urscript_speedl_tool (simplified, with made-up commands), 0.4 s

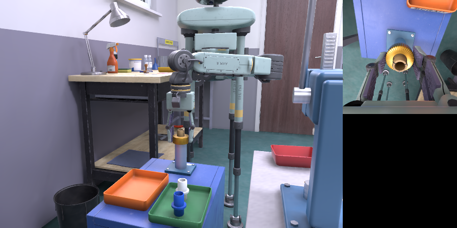R 29 244 825, 0 100 0, -97 0 22, 53. Camera 363, 0 20 98, 100 1 0

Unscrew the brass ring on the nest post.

speedl(in_tool([-0.001, 0.000, -0.001, -0.01, 0.00, -2.06]), a=5)
rq_move(162)
